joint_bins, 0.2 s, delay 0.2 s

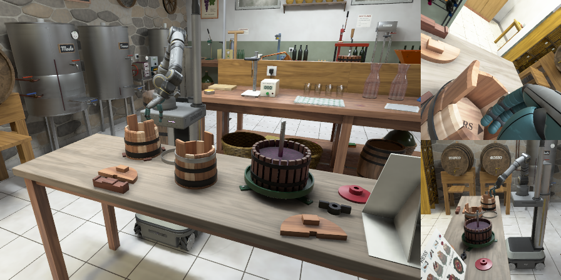R joints -98 21 -61 123 -26 46 103, 390 155 154, 0 0 -100, 70 -72 0, 28, tips 11 15 106, 18 55 105, 4 56 106. Torso joints 539. Base. Camera 1387 861 514, -86 -37 -36, -39 92 0

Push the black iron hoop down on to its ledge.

142 123 130 130 119 106 102 91 128 128 128 128 128 128 128 128 128 128 128 128 128
